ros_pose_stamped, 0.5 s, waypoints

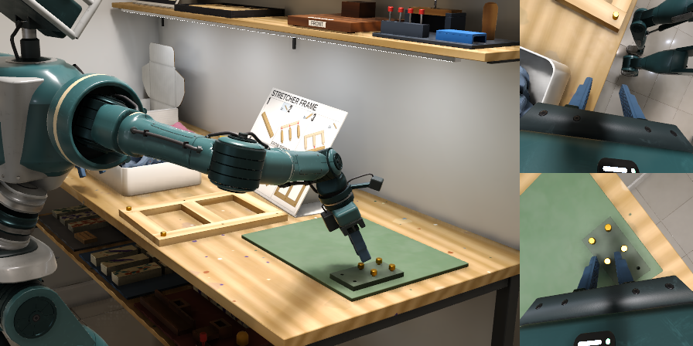R 475 -518 859, 34 -25 -91, -58 -81 1, 29. L 322 293 890, 0 -42 -91, -100 -1 0, 50. Base. Camera -669 -1429 1445, 66 70 -28, 73 -68 1
right_pose: {position: {x: 0.4751, y: -0.5176, z: 0.8592}, orientation: {x: 0.930, y: -0.298, z: 0.206, w: 0.070}}
right_gripper: {position: 0.0286}
left_pose: {position: {x: 0.3220, y: 0.2930, z: 0.8896}, orientation: {x: 0.693, y: -0.688, z: 0.153, w: 0.151}}
left_gripper: {position: 0.0498}
base: {forward: 0.0000, left: 0.0000, turn_left: 0.000}

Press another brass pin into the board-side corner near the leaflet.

right_pose: {position: {x: 0.4736, y: -0.5163, z: 0.8472}, orientation: {x: 0.930, y: -0.297, z: 0.206, w: 0.070}}
left_pose: {position: {x: 0.3220, y: 0.2921, z: 0.8882}, orientation: {x: 0.693, y: -0.688, z: 0.152, w: 0.151}}
base: {forward: 0.0001, left: 0.0000, turn_left: 0.000}
